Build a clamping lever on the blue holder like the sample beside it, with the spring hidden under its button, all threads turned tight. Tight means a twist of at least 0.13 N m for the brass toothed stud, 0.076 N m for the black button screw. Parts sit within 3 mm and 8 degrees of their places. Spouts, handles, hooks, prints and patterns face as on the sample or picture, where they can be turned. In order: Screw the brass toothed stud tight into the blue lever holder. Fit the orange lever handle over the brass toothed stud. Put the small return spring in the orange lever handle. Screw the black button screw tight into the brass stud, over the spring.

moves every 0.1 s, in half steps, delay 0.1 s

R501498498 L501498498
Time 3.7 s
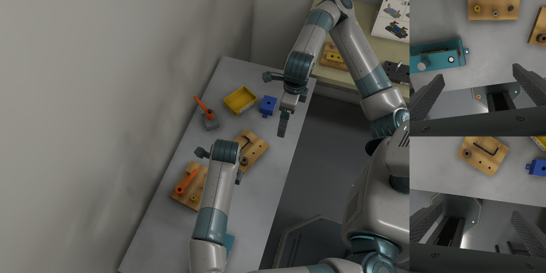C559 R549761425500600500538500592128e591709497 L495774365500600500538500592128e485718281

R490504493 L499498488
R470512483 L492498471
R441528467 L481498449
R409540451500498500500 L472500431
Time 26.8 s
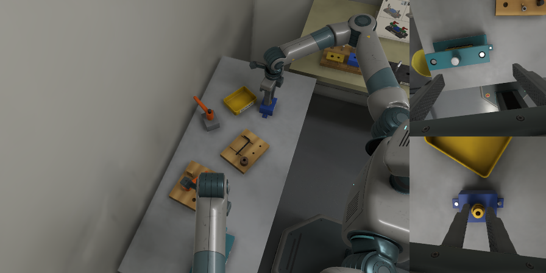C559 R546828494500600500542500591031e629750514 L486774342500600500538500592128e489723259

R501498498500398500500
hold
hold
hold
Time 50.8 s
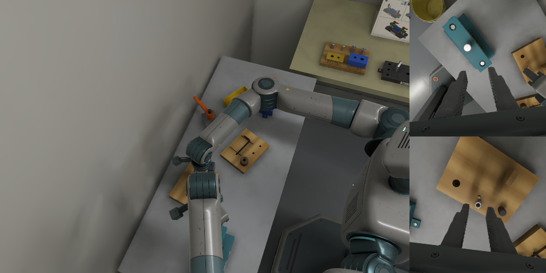C559 R475824395500600500514500599032e535762455 L481764338500600500439500579040e492718257

R501542502
R502534501
R502520501
hold
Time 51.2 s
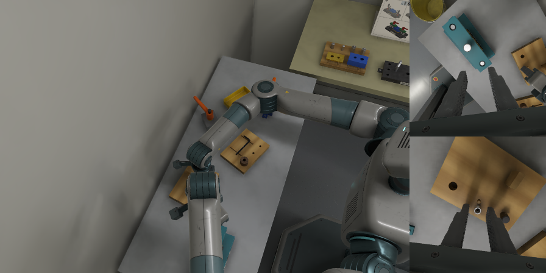C559 R474831395500600500514500599032e536766454 L481764338500600500439500579040e492718257

hold
hold
R502498501500500500480
hold
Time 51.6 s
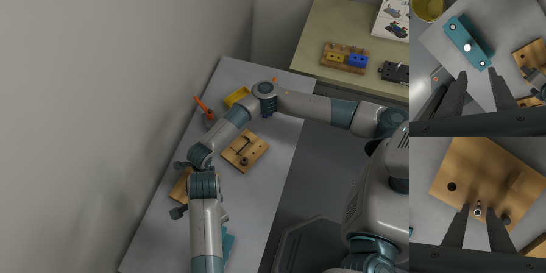C559 R474833395500600500514500599032e536767454 L481764338500600500439500579040e492718257

hold
hold
R504494499
R504474499
R505448505
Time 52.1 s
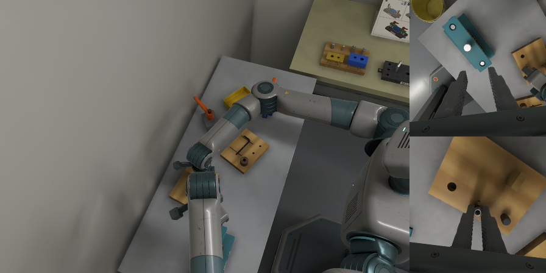C559 R474833395500600500514500599014e536767454 L481764338500600500439500579040e492718257

R520416526
R538398552
R563398582498500501500
R580414608
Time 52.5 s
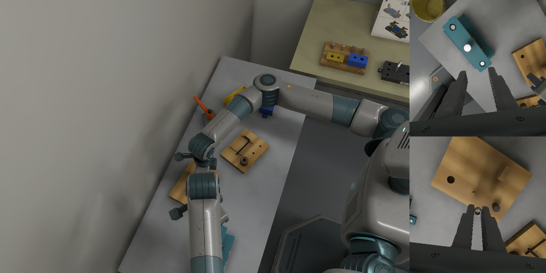C559 R477820400500600500514500599014e537761458 L481764338500600500439500579040e492718257

R594434625496498501500
R600452634
R601462638496498501500
R603470637496500499500
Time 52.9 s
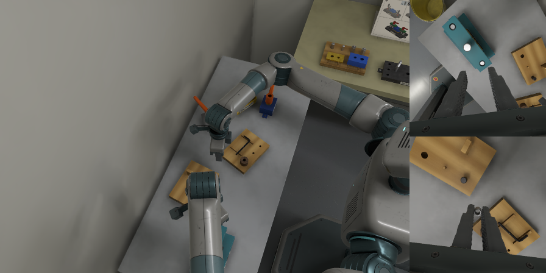C559 R492809419498600498513502599014e550755477 L481764338500600500439500579040e492718257

R604474639496500499500
R604478639496500499500
R604478639
R604478639496500501500
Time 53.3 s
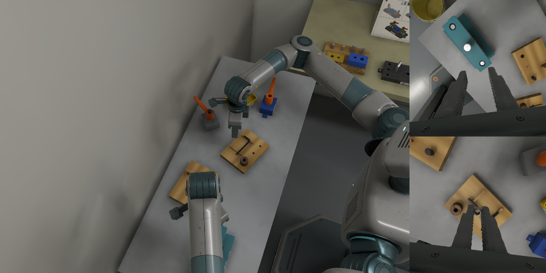C559 R508805442498600496513504599014e571755496 L481764338500600500439500579040e492718257

R603478637
R603480637496500501500e654492560
R603484637
R603490637496498501500
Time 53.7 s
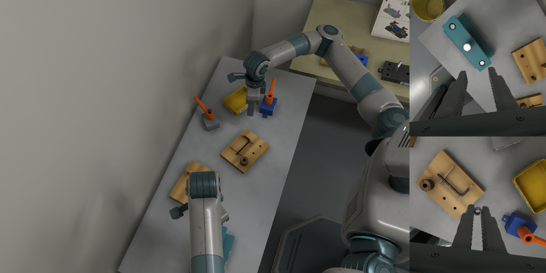C559 R525802465497600494513507599014e596754508 L482764338500600500439500579040e492718257

R600502634
R597518629
R580540608500500500500
R563558584500500500500
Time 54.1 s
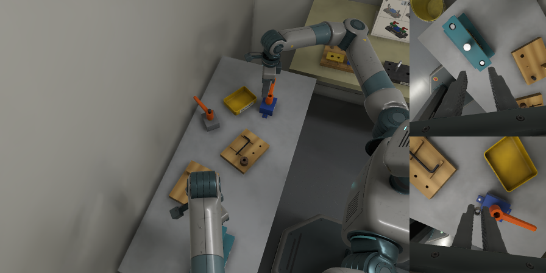C559 R541803487496600492512509599014e621754514 L482764339500600500439500579040e492717257

R539566551
R519560524
R508540506
hold
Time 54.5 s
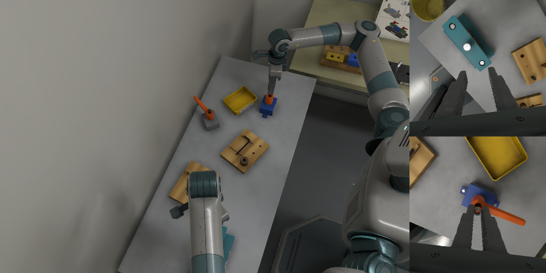C559 R547813496496600491512509599014e633757514 L482764339500600500439500579040e492717257

R501506498
hold
R501498498
hold
hold
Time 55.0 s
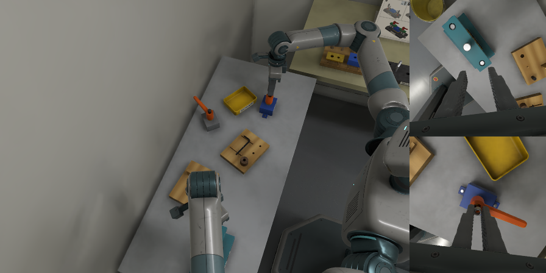C559 R547815496496600492512509599014e634757514 L482764339500600500439500579040e492717257

hold
R501496496
R500496494
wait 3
R499504498
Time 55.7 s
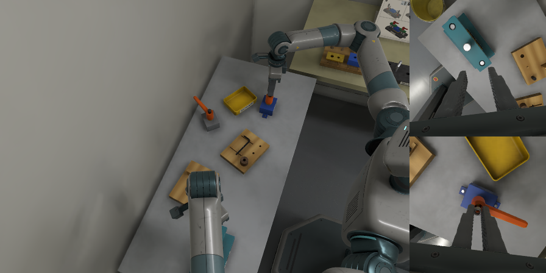C559 R547815495496600492512509599014e633757514 L482764339500600500439500579040e492717257

R500510500
R499516498
R499516498
R501516496
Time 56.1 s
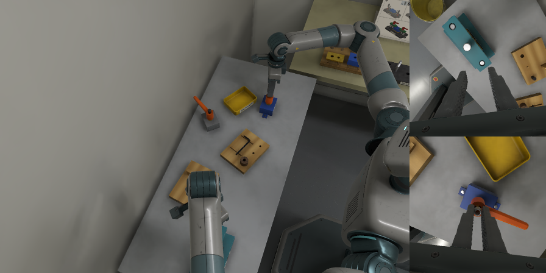C559 R547816495496600491512509599014e633758514 L482764339500600500439500579040e492717257

R501514496
R501510498
hold
hold
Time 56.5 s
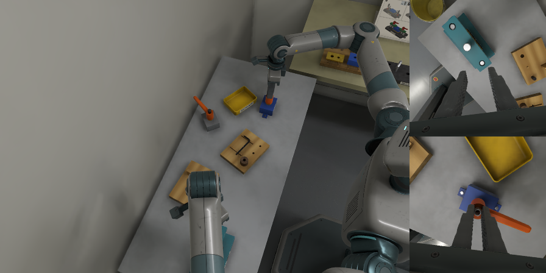C559 R547819495496600492512509599014e633759514 L482764339500600500439500579040e492717257

R501498498
hold
hold
R501498498500500500516
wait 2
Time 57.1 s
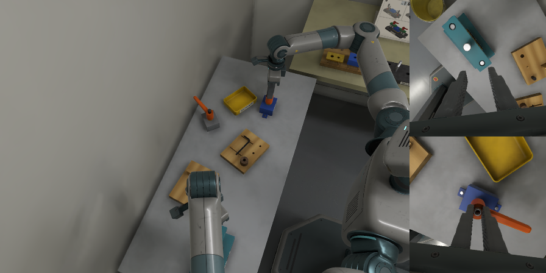C559 R547819495496600491512509599030e633759514 L482764339500600500439500579040e492717257

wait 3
R499474496e490488501
R495450489
R473426464
R452420434
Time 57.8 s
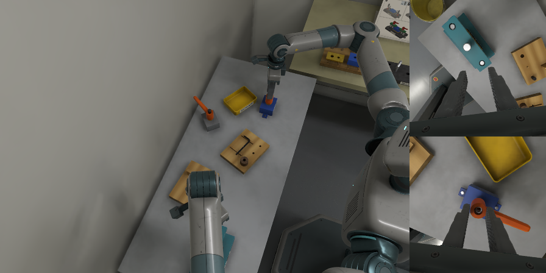C559 R546816495496600491512509599030e633757514 L482764339500600500439500579040e492717257

R427430402501498498500
R411448384503498497500
R401470372505498496500e345494475
R400484368504498499504e345492465
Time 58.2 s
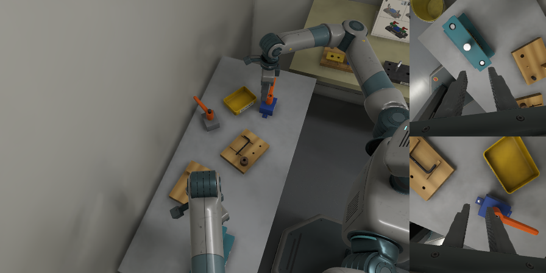C559 R536805482497600492512508599030e617755513 L482764339500600500439500579040e492717257

R400494366504498499500
R400498366504498499500
R400502366504498499500
R399504364504498499500
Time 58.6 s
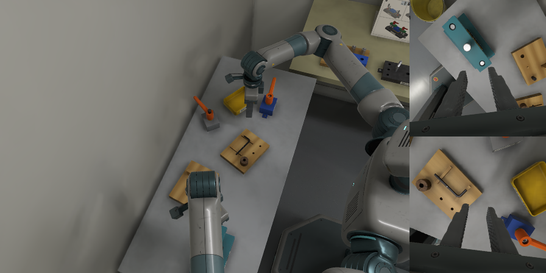C559 R519803461498600495511505599034e592754507 L481764339500600500439500579040e492717257

R400504366504498501500
R400504366504498501500
R400508368504496501500
R400514368
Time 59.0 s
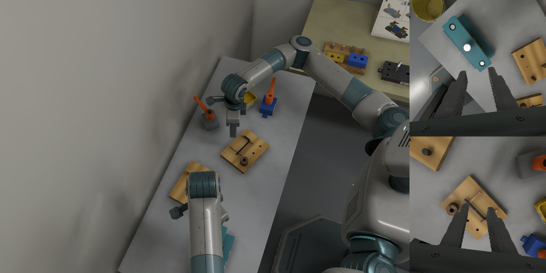C559 R502804439499600497510503599034e567754493 L481764338500600500439500579040e492717257

R401526372502498501500
R407538379502498501500
R424556399
R443566423
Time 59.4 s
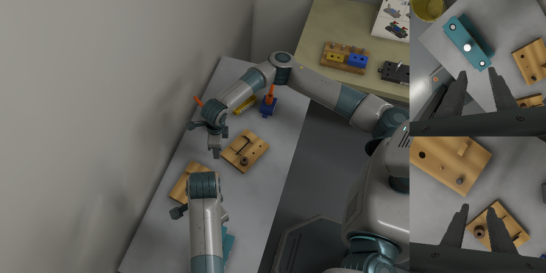C559 R486808418500600499508501600034e548755475 L481764338500600500439500579040e492717257

R466568453501500502500
R483560478
R494540493
hold
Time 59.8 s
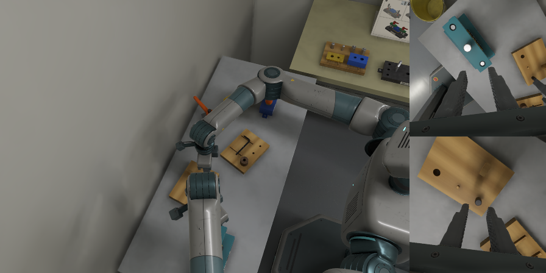C559 R478819407500600500508500600034e541760464 L481764338500600500439500579040e492717257

hold
hold
hold
hold
